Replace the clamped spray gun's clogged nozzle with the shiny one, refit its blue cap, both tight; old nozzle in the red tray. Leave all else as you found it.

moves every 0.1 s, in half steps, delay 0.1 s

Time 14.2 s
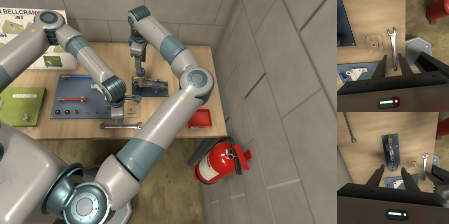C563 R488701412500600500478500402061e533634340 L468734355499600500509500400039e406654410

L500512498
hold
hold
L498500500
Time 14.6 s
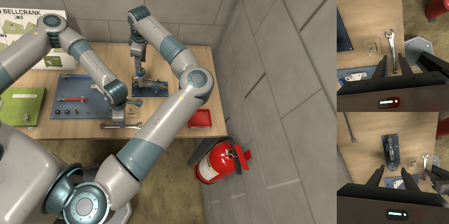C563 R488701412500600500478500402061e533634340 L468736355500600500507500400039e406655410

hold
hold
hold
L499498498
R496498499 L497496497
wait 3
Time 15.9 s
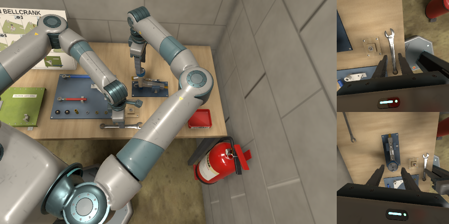C563 R487704412500600500478500402061e533635341 L468739355500600500506500400039e406657410

R497548497 L498558500e499532498
R497548497502500500500 L498554500e499530498
R497536497 L498542500e499528498
R499524498 L499526498
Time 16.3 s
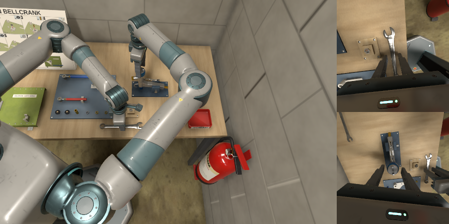C563 R487712412500600500478500402061e534640341 L468748355500600500506500400039e406662409

R498512500 L498514500
hold
hold
hold
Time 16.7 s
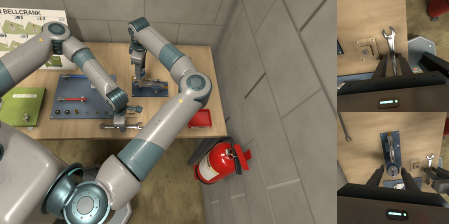C563 R487713412500600500478500402061e534641341 L468750355500600500506500400039e406663409

R499498498500500500460 L499500498500500500461
R499498498500500500460
R499498498500500500460
R498498500500500500490
R498498500500500500490
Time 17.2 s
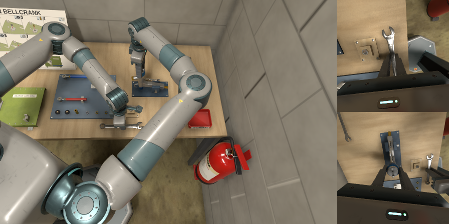C563 R487713412500600500478500402042e534641341 L468750355500600500506500400017e406663409

R498498500500500500490
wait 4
R498498500500474500500e498500501
R498498500500446500500
R498498500500408500500
R498498500500382500500
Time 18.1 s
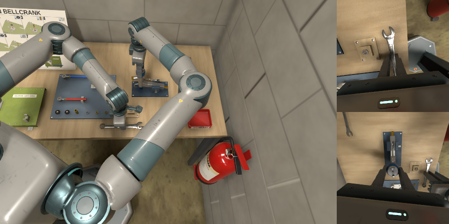C563 R487713412500600500502500400042e534641341 L468750355500600500506500400017e406663409

R499498498500364500500
R499498498500358500500
R499498498500356500500
R499498498500356500500
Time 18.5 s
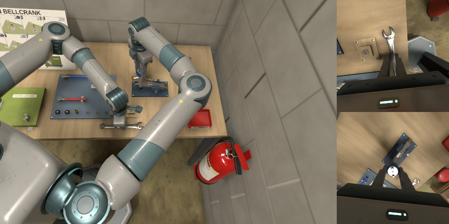C563 R487713412500600500571500430042e534642341 L468750355500600500506500400017e406663409

R499498498500356500500
R499498498500356500500
R499498498500356500500 L499496498
R499498498500356500500 L499490498
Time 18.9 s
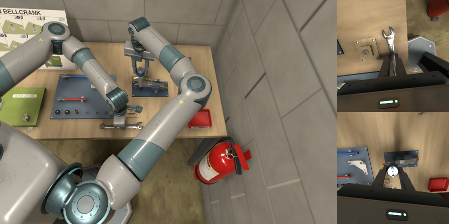C563 R487713412500600500600500504042e534643341 L468750355500600500506500400017e406663409

R499498498500356500500 L499476498
R499498498500356500500e495500505 L498464500
R499498498500356500500 L498450500
R500498498500356500500 L496442501
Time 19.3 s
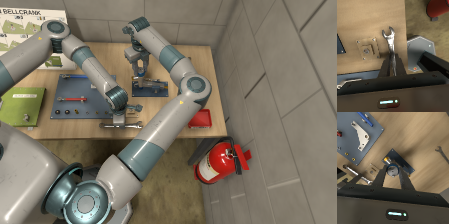C563 R487713412500600500566500575042e534644341 L468745355500600500506500400017e406660409

R500498498500356500500 L488432507500498500500
R500498498500356500500 L475428517500496500500
R500498500500356500500 L455426530500492500500
R500498500500356500500 L440428543500490500500
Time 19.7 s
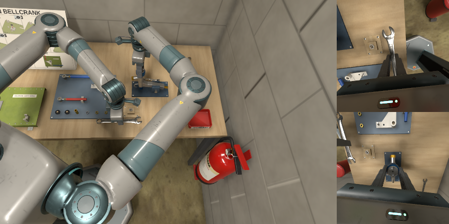C563 R487713412500600500490500600042e534644341 L465734358500600500508500400017e401653412

R498498500500356500500 L423430553500486500500
R498498500500356500500 L413430561500484502500
R498498500500356500500 L405432565500482502500
R500498500500356500500 L405432567500482502500
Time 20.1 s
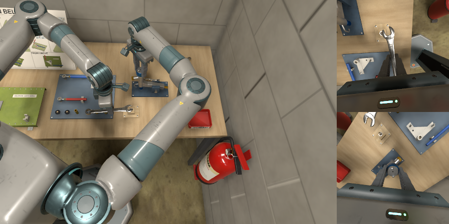C563 R487713412500600500421500561042e534645341 L452723367500600500516500401017e384645418

R500498500500356500500 L403434566500482502500
R500498500500362500500 L405434565500484500500e368456510
R500498500500388500500 L413440559502486500500
R498498500500420500500 L425448551502486500500
